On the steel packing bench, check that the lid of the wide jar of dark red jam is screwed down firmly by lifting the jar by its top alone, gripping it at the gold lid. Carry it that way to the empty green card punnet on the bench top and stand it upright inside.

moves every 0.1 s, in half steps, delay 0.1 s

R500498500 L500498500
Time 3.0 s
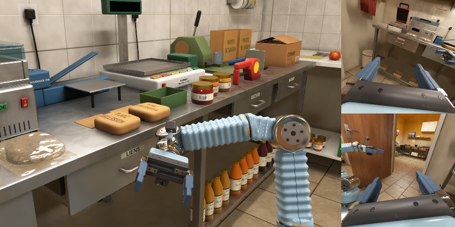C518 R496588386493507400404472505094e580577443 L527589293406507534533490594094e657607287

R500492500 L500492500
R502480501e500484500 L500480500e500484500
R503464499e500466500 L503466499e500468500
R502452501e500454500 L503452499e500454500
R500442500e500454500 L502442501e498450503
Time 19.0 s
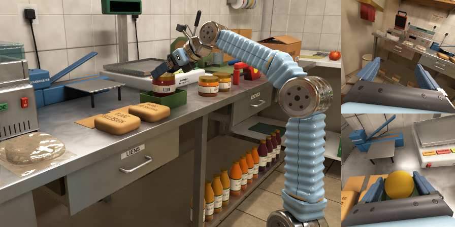C518 R492551508431557544554500584079e582547425 L527563294406507534533490594094e657582287

R502530497
R504520498
R501512498
R501504498
hold
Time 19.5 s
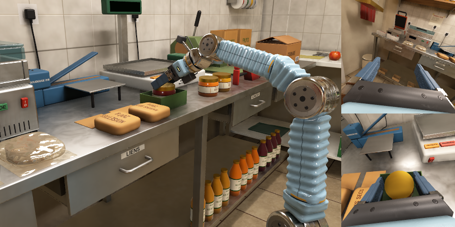C518 R492558508431557544554500584079e583546424 L527563294406507534533490594094e657582287

hold
R501496498
hold
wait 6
R501496498500500500515
hold
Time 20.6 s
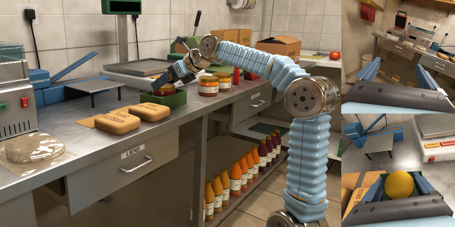C518 R492558507431557544554500584086e583547424 L527563294406507534533490594094e657582287

hold
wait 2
R506490499
R512476493
R524458485
R537446477
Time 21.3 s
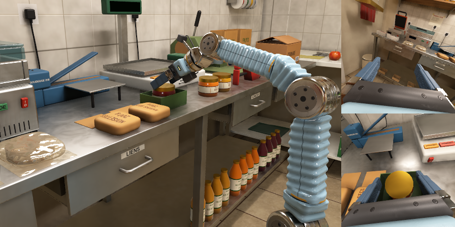C518 R494555506431557544554500584094e584546422 L527563294406507534533490594094e657582287

R549438470
R554438466
R551446467
R542460473
R527476485
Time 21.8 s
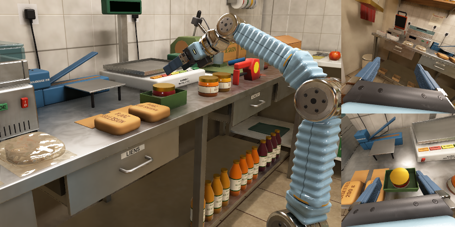C518 R506542499431557544554500584094e588546416 L527563293406507534533490594094e657582287

R512490493
hold
hold
hold
hold
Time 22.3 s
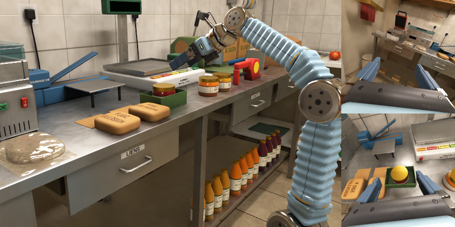C518 R508540497431557544554500584094e589546415 L527563293406507534533490594094e657582287

hold
hold
hold
hold
hold
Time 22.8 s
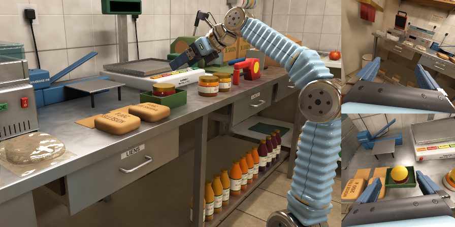C518 R508540497431557544554500584094e589546415 L527563293406507534533490594094e657582287

done
